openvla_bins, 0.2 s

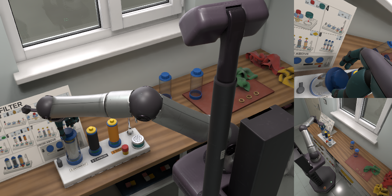R -321 127 1269, 4 80 60, 13 -60 79, 56, tips 15 11 124, 24 82 126, 6 82 125, -10 40 62, -22 40 55. Base. Camera 1868, -4 -79 -61

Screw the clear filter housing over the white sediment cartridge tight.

128 129 128 125 61 75 147 128 128 128 128 128 128 128 128 128 128 128 130 129 127 130 128 128 128
